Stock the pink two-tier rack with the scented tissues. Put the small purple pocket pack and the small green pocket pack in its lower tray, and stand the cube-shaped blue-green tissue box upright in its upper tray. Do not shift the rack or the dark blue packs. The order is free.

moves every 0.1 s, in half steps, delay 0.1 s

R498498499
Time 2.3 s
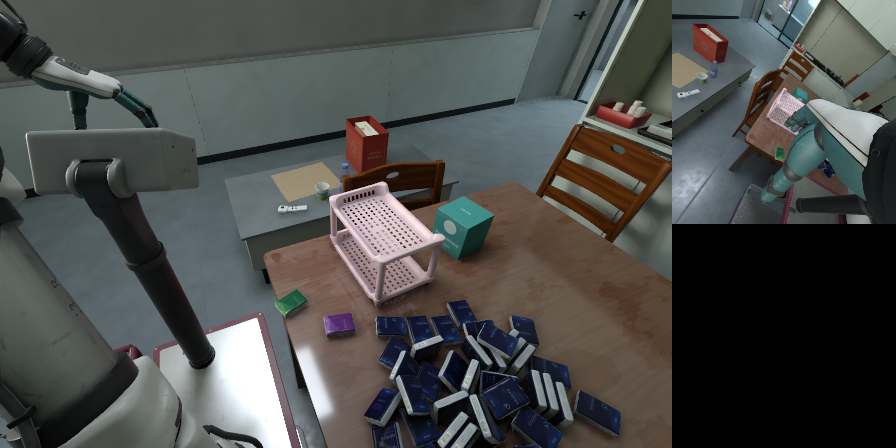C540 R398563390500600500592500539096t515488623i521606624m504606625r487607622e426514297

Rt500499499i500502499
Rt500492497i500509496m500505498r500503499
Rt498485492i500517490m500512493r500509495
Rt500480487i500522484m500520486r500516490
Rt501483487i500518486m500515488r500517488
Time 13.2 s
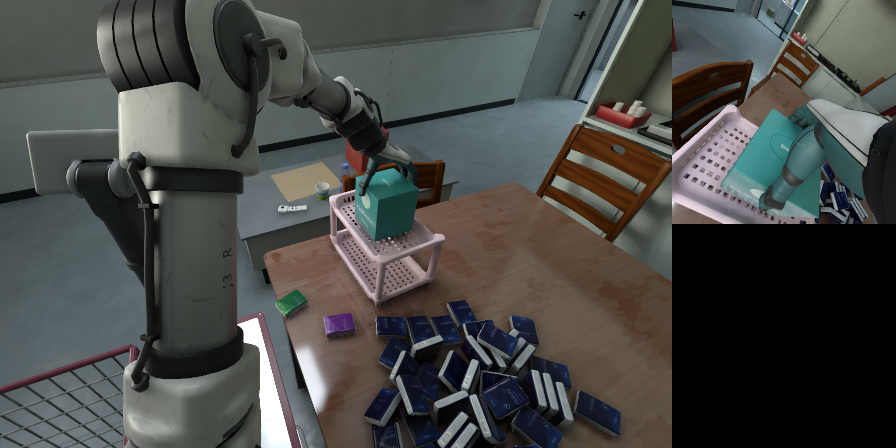C540 R530610415499600500590500544096t516482619i521606623m504602626r487602622e471516322

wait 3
Rt497505502i499495502m501492501r500499500
Rt501500500i500500501m500499500r500500501
Rt500498499i500502499m500502500r500502500
Rt502496498i500502498m500504499r500504499
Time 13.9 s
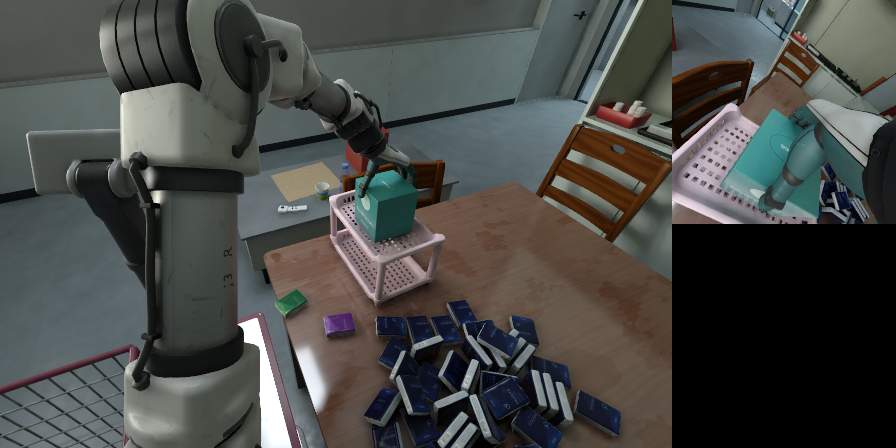C540 R530611415499600500590501544096t517479618i521611622m504603626r487603623e471517322

Rt500493495i500508493m500511494r500511494
Rt501492494i500511492m500517490r500515491
Rt497494495i500508495m500513492
Rt498501500r500508495
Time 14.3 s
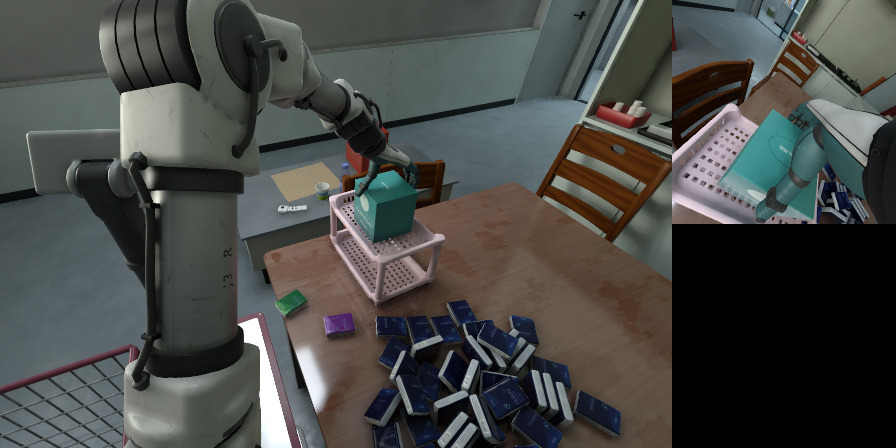C540 R530611415499600500590500544096t517470613i521619615m503619617r487617615e471517322

R498490499t498499499i500504497m501506496r500507495
R498478499i500504497
R500464497r500504497
R500454497m500501499
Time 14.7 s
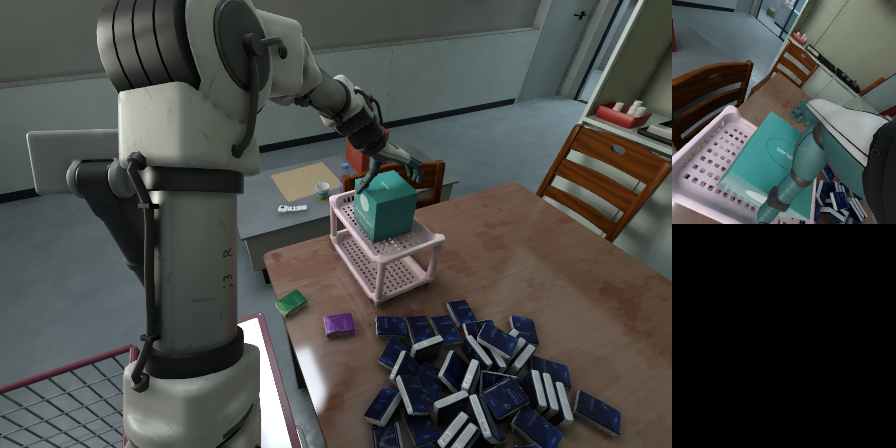C540 R530607415500600500590500544096t515469612i521623612m504624614r487624610e471515320

R498456499
R497464500
R497474498
hold
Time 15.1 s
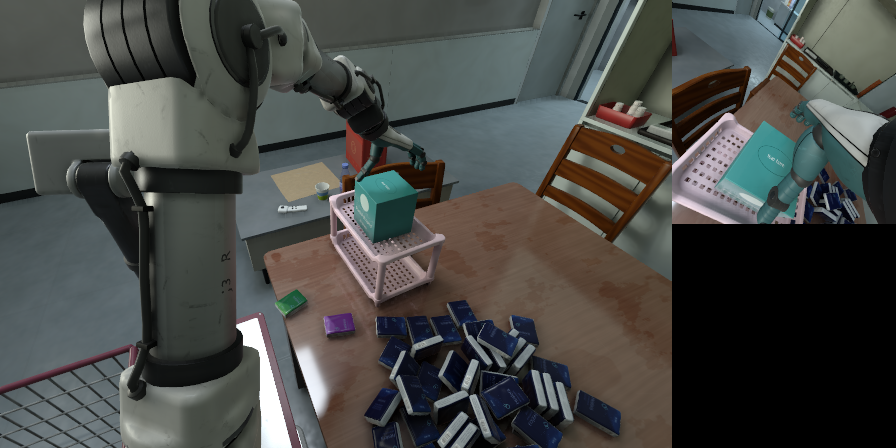C540 R530600415499600500590500544096t515469612i521623612m504624613r487625610e471514317

hold
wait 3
Rt500502502i499498503m500493502r500498501
Rt501507506i497492507m499462503r500480506
Rt501512509i495486510m501432485r501436497
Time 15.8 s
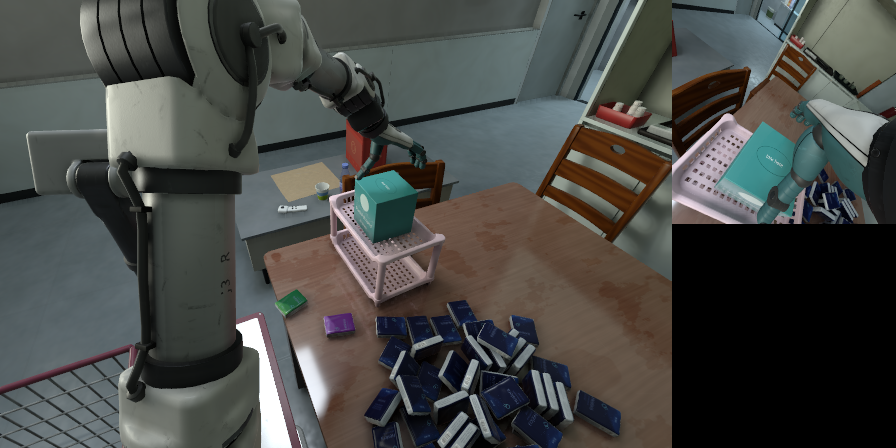C540 R530600415499600500590501544096t515470613i521623613m504620615r487623610e471514317

Rt500515509i495484509m502432466r502423472
Rt500512506m502458460r502440455
Rt499507503r502475463
hold
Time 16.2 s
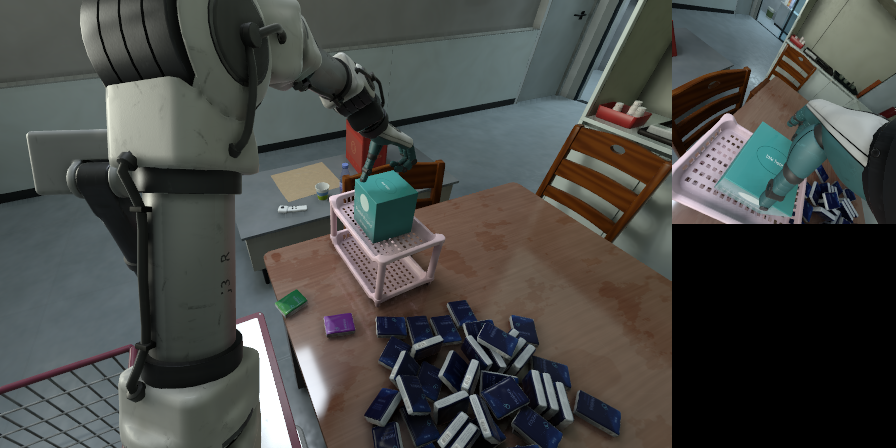C540 R530600415499600500590501544075t515486622i515607623m506546581r489542580e471514317

Rm500498496r501499493
Rm500499498r500500494
Re515498496
Re530496492
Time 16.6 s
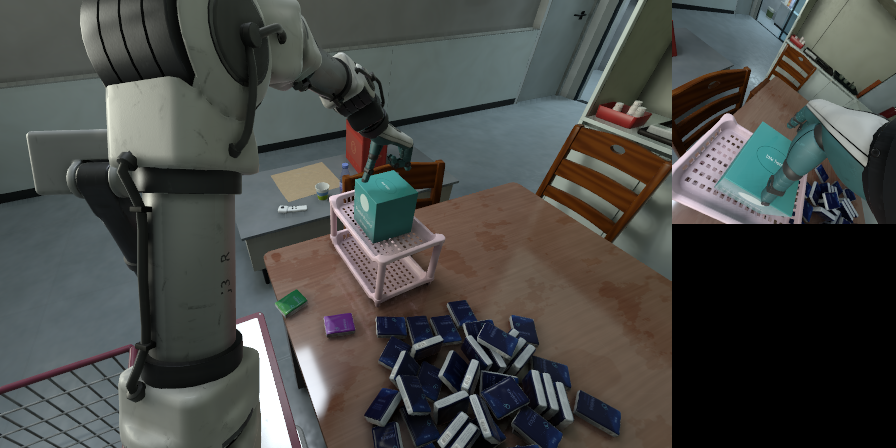C540 R530600415499600500590501544072t515487623i515606624m506543574r490540567e473513317

Re537496490
Re537496490
Re537498490
Re539498491
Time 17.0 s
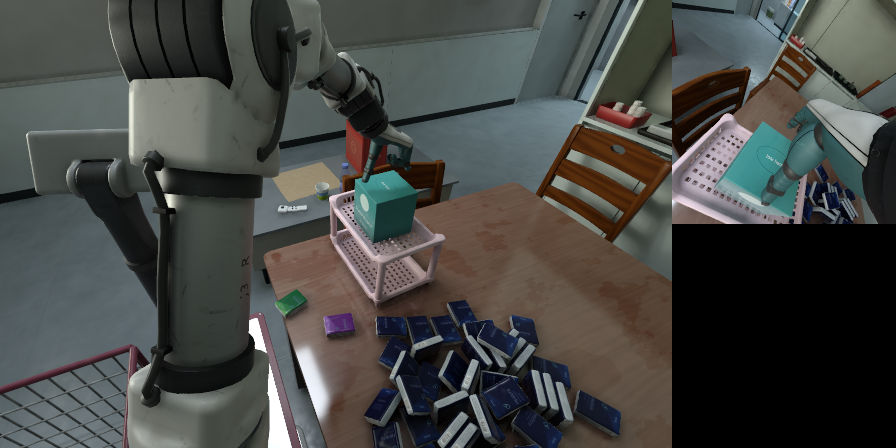C540 R530600415500600500590500544072t515487623i515606624m506544574r490540566e480512315

Rt500503501i500499500e537500492
R497494488498500499500t500507502i500495502
R491488469492502497500i500496501
R480484446487506493500t500503501i500493502
